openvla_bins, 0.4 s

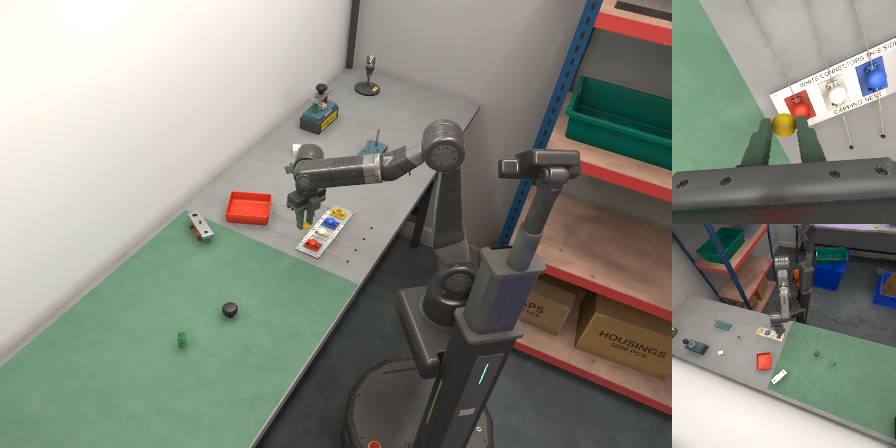R -93 -4 1701, -9 75 66, 73 -40 56, 27. Base. Camera 1228, 8 -75 -66

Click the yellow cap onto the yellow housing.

169 89 179 132 103 106 1 128 128 128
